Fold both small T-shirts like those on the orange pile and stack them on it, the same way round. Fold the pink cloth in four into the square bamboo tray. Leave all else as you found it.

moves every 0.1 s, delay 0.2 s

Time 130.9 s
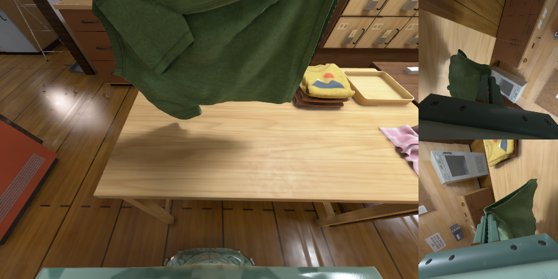C555 R542500329500565576499576435003e607496277 L456515329500571570501430571005e391506282 E500555

E500387
E500387
E500408
E500442
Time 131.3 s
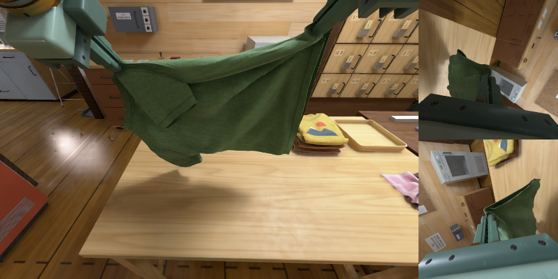C536 R543506325501565576499576435003e607502273 L457521325500571570501430571005e391512278 E500537

hold
hold
hold
hold
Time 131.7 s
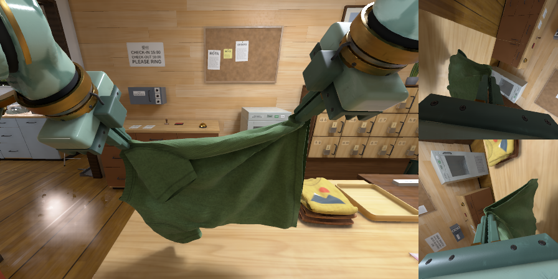C518 R543513323501565576499576435003e607509271 L457528324500571570501430571005e391519277 E500519

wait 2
E500503
E500521
E500552
E500584
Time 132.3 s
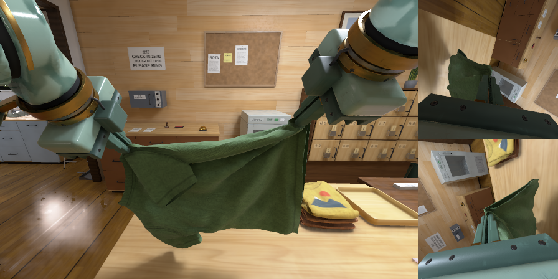C518 R543513323501565576499576435003e607509271 L457528324500571570501430571005e391519277 E500518

E500604
E500603
E500581
hold
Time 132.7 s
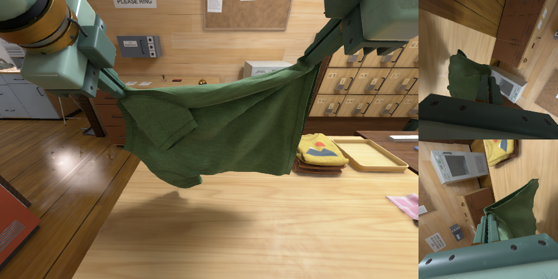C537 R543506325501565576499576435003e607502273 L457521325500571570501430571005e391512278 E500537

hold
hold
hold
hold
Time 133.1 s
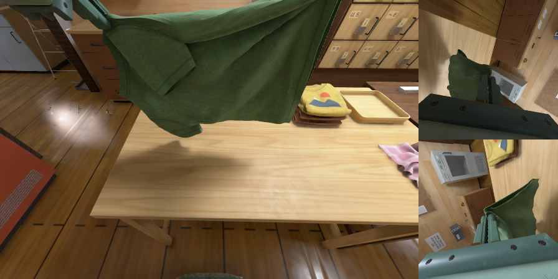C549 R543501327501565576499576435003e607498275 L457517328500571570501430571005e391508281 E500550

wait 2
R501500492499500500500 L500500493499500500500
R501501484498500500500 L499500485498500500500
R502502475496500500500e504494490 L498500475496500500500
R502504470494500500500 L498501469494500500500
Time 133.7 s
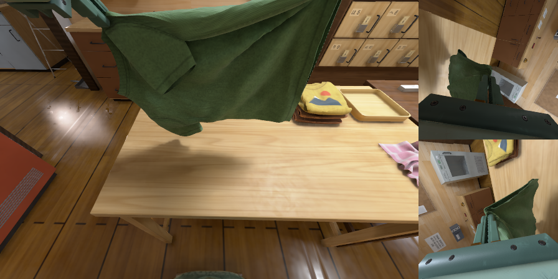C550 R543501326501565576499576435003e607497275 L457517327500571570501430571005e391507280 E500550

R501506468492500500500 L498503467493500500500
R501506467492500499500 L498504468493500500500
R501507468493500499500 L499505468492500500500
R501509469493500500500 L499505469492500500500
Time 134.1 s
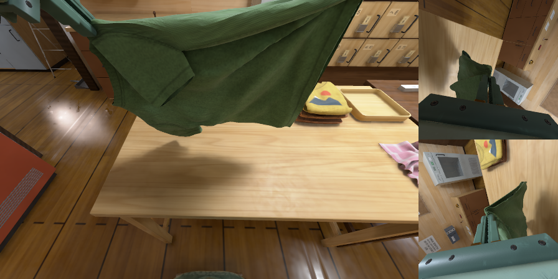C550 R543503315500570571499571430003e609494269 L456517316501576565501435576005e389502275 E500550

R501510469492500500500 L499505469493500500500
R501510469492500500500 L499507469493500500500
R500512467493500500500 L499510467493500500500
R500515467493500500500 L499514467492500501500
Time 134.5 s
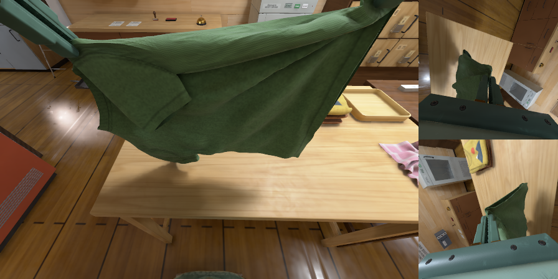C550 R544506302500577564500564423003e611490263 L455520303501582557501443582005e387498269 E500550

R500518474493500500500 L500518474493500501500e497500497
R500521483493500500500e504500493 L500522484494500500500e498506504
R500525496494500500500e504507505 L500526496495500500500
R500526505e503513514 L500526506497500500500
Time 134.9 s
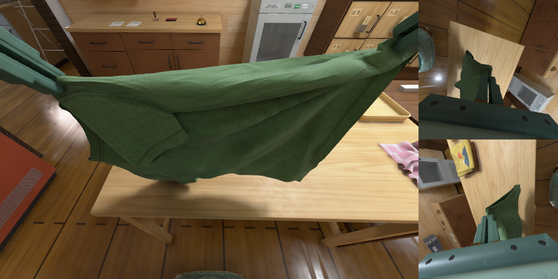C550 R544512290500583556499556417003e613489258 L455525291500587549501451587005e385496265 E500550

R500518515e501514517 L500518515
R500508521e499511515 L500508521
R500501527 L500501527501500500500
R500500532501500500500 L501500532502500500500
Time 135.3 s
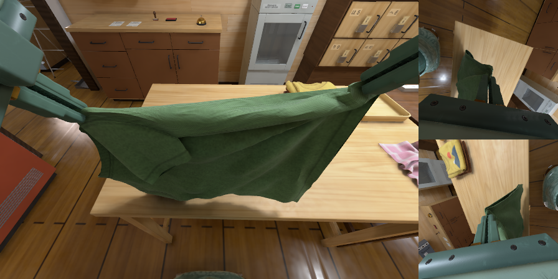C550 R544522291500586552499552414003e614493261 L455535292500590544501456590005e384501269 E500550

R500501535 L501501535502500500500
R500502534502500500500 L500502535502500500500
R500504531 L500504531
R500507527 L500507528
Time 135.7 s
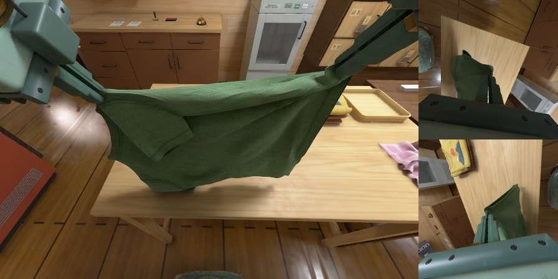C550 R544523304500586552500552414003e613497268 L455536305500589546501454589005e386506274 E500550

R500512525 L500513526
R500516523 L500517524
R500516519 L500517518
R500513513 L500513512
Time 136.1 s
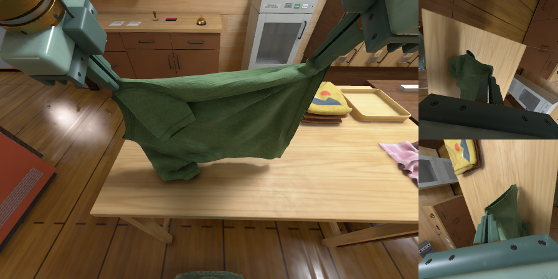C550 R544526316501585553500553415003e611502274 L455539317500589546501454589005e387512279 E500550

R500507505 L500507506
hold
L500499499
hold
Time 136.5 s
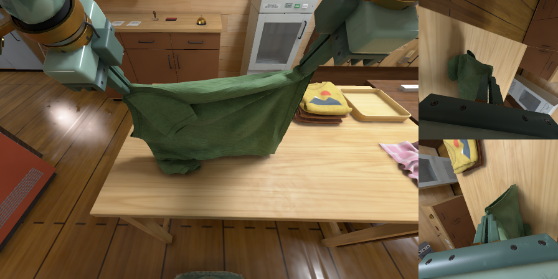C550 R544532322501585553500553415003e611507277 L455545323500589546501454589005e388517282 E500550

hold
hold
hold
hold
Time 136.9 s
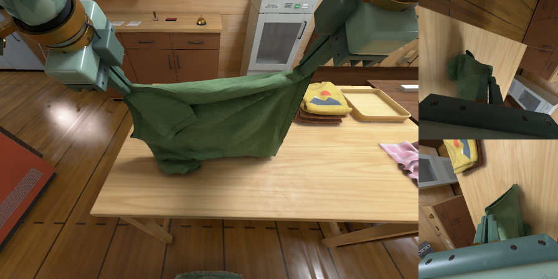C550 R544532322501585553500553415003e611507277 L455545323500588547501453588005e388517282 E500550

hold
hold
hold
hold
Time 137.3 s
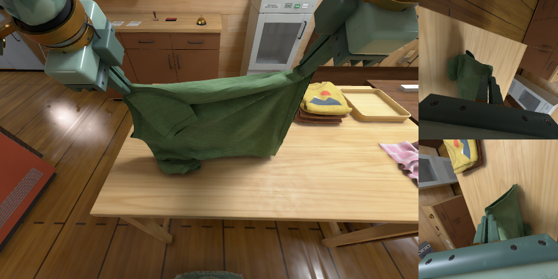C550 R544532322501585553500553415003e611507277 L455545323500588547501453588005e388517282 E500550

hold
hold
hold
hold
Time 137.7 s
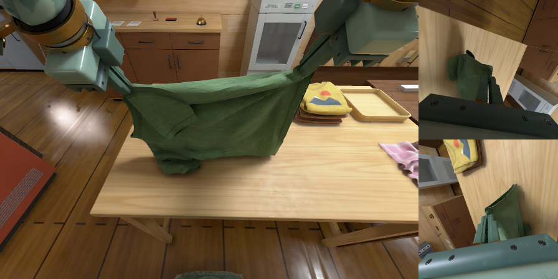C550 R544532322501585553500553415003e611507277 L455545323500588547501453588005e388517282 E500550

hold
hold
hold
hold
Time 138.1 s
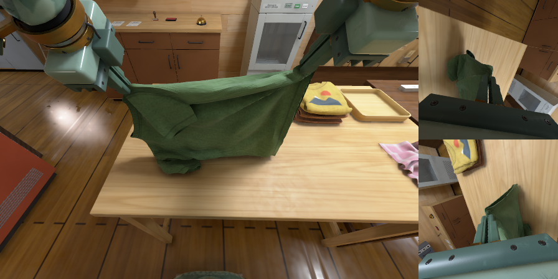C550 R544532322501585553500553415003e611507277 L455545323500588547501453588005e388517282 E500550

hold
R500504504 L500504504
R500509509 L500510509
R500516515 L500516515499500500500
R500519519 L500520519498500500500
R500521521 L500522521498500500500e505524510
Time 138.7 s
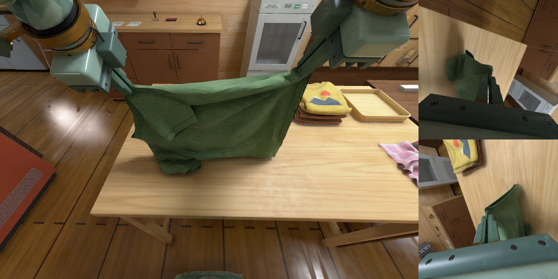C550 R544534324501585553500553415003e611508279 L455547325500588547501453588005e388519283 E500550

R500522521 L500523521498500500500e505523509
R500522521 L500522521e506521508
R501521521501500501500 L500521520499500500500
R500521521 L500521520498500500500
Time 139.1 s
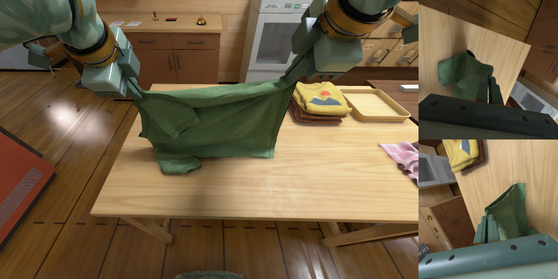C550 R544543332501585552500552415003e610515283 L455556333500590544501456590005e390528287 E500550

R500521521 L501521520
R500521521 L500521520499500500500
R500520521 L500520519499500499500
R500520521 L500519519498500500500
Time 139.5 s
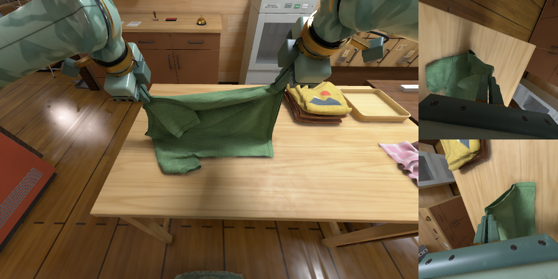C550 R544552342500585553499553415003e609523286 L455565342500591541501459591005e392535290 E500550

R500520522 L500520520
R500521522 L500520520499500500500
R500520522 L500520520499499500500
R500520522 L500519519499500500500
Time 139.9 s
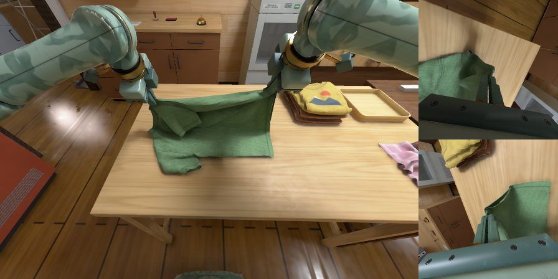C550 R544561351500585553499553415003e607530289 L456574350500592539501461592005e396541292 E500550

R501520522 L501518519499500500500
R500520522 L500518518499500500500
R500519523 L500518518499500500500
R500520522 L500517517499500499500
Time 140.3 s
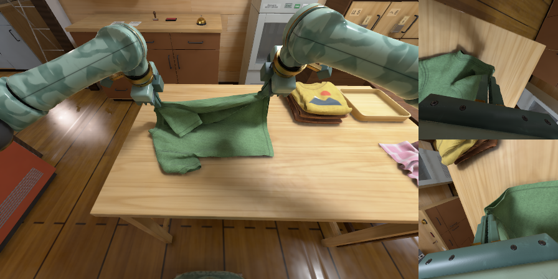C550 R544570360500585552500552415003e604537292 L456583359500593537501463593005e400547294 E500550

R500520522 L501516517499500500500
R500520521 L500515515498500500500
R500521521 L500515515
R500521521 L500514514499500500500
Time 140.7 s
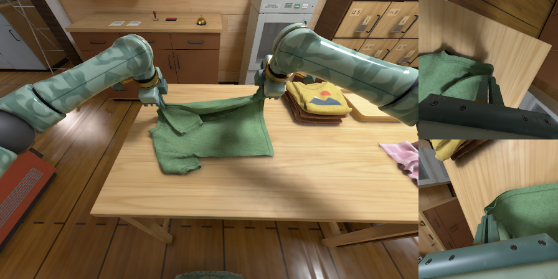C550 R544579370500585552500552415003e599542294 L456590366500594535501465594005e406551296 E500550

R500521521e488508505 L500514513499500500500
R500521520 L501512512499500500500
R500521521 L500511512499499500500
R499521521 L500509511
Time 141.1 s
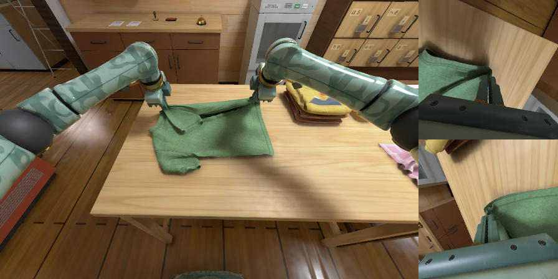C550 R544589379500585552500552415003e594547297 L456596372500595532501468595005e411553298 E500550

R500521520 L500507510500500500500
R500517516 L500505508
R500511512 L500503505
R500505507 L500501502
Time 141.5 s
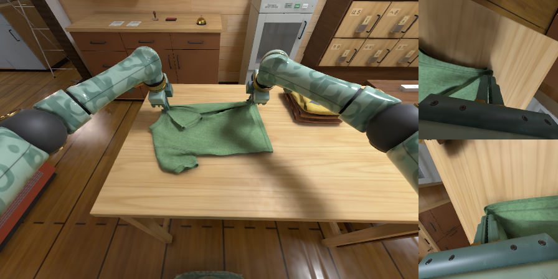C550 R544598387500585552500552415003e586551299 L456601377500595531501469595005e416554300 E500550

R500501502501500500500
hold
hold
hold
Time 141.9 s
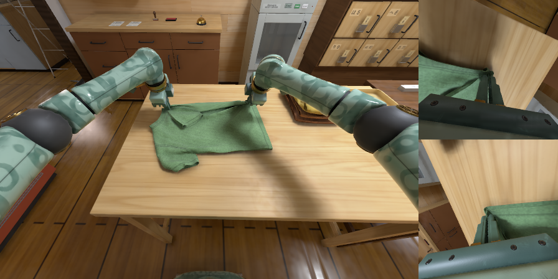C550 R544601391500585553500553415003e583552300 L456602379500595531501469595005e418554300 E500550

R500497499
R500494498
R500491496501500500500
R500489493502500500500
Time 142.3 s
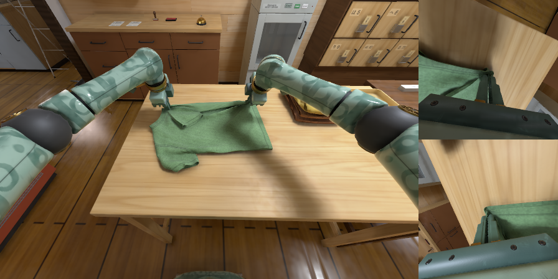C550 R544601390500585553500553415003e583552300 L456602379500595531501469595005e418554300 E500550

R500490490502500500500
R501492489502500500500
R501494488502500500500
R501496487502500500500
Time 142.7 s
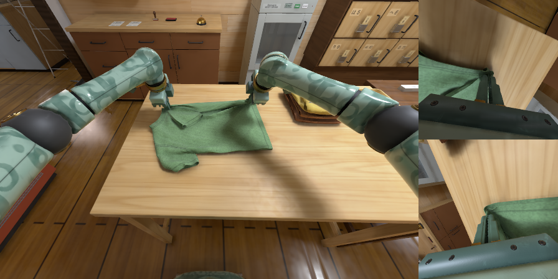C550 R544597388500583555500555417003e587551299 L456602379500595531501469595005e418554300 E500550

R501499487503500500500
R501501487
R501503488502500500500
R500505488502500500500
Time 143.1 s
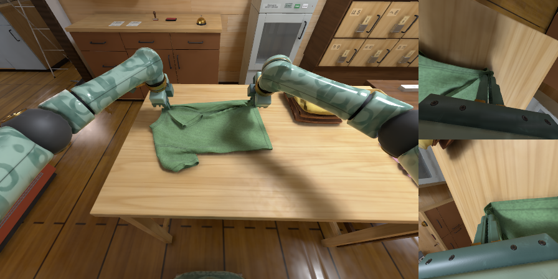C550 R545596383500581558500558419003e593552297 L456602379500595531501469595005e418554300 E500550

R500508490502500500500
R500509492502500500500
R501508495
R501506496
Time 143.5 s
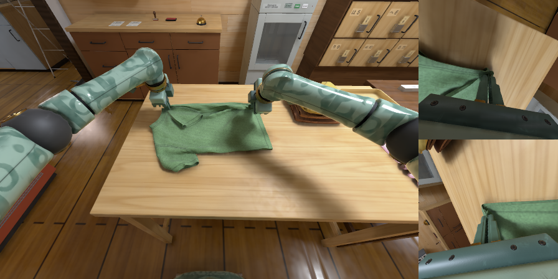C550 R545599378500579561500561421003e597553294 L456602379500595531501469595005e418554300 E500550

R500504498
R499501499
hold
hold
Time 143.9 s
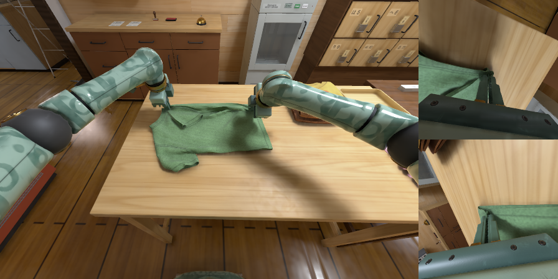C550 R545601377500579561500561421003e598555293 L456602379500595531501469595005e418554300 E500550

R500498497
R501497494
R501497492
R501499492e505496498
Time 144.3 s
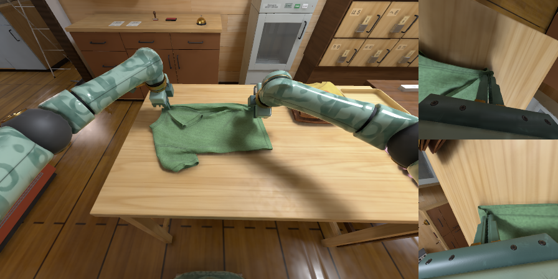C550 R545601377500579561500561421003e598555293 L456602379500595531501469595005e418554300 E500550

R501501494
R500501495500500500513 L500500500500500500511
R500500497 L500499501
R500498498500500500515 L500498503500500500517
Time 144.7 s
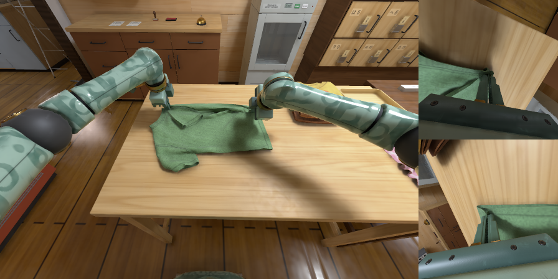C550 R545601374500579562500562421005e600554292 L456602379500595531501469595006e418554300 E500550

R500495498 L500498503
R500497496500500500504 L501498503500500500504
R500492495 L500493502
R500488492 L500489500
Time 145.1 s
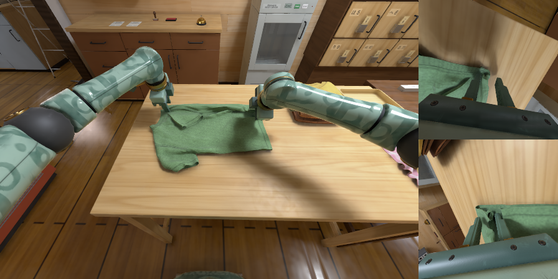C550 R545599373500579562500562421033e600554292 L456601380500595531501469595036e419554301 E500550

R500482489 L500483498
R500479487 L500479497
R500475485 L499475496
R500473484 L500472495
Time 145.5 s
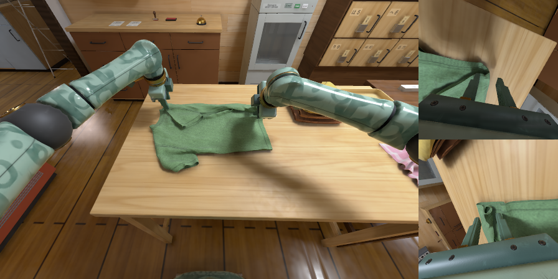C550 R545594370500578562499562422034e602552291 L456596380500595531501469595036e419552301 E500550

R500472483 L500468495
R500474484 L500468495
R500483490499500500500 L500479496
hold
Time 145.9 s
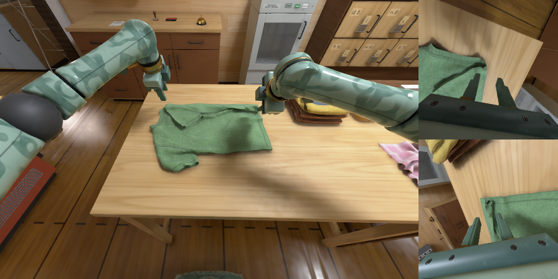C550 R545583363500578562499562422034e606547290 L456584379500595531501469595036e418547301 E500550

hold
hold
R501500495498500500500 L502499490499500500500
R501500491495500500500 L505499479497500500503
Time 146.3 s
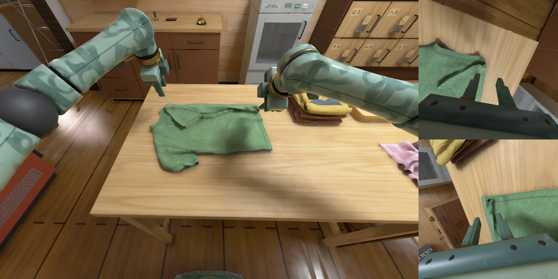C550 R545581362500579561499561421034e607544289 L456581378500595531501469595036e417544301 E500550

R502501487492500500500 L507500466496500500500
R502501484490500500500 L509501458495500500500
R502503482489500500500 L510502454494500500500
R502503481489500500500 L511502454493500500503
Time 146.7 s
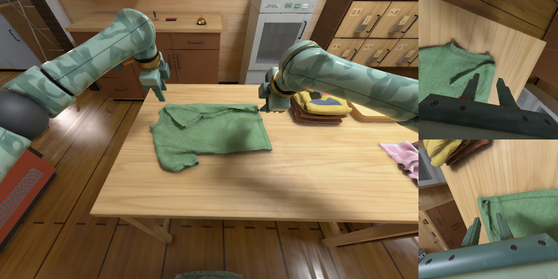C550 R546581358500584555499555416034e607543289 L458581368500596528501472596039e413545300 E500550

R502504481489500500500 L510502455493500500500
R502504480489500500503 L510502456493500500500
R501504480489500500500 L510503457493500500500
R501504480488500500500 L510504457493501500503
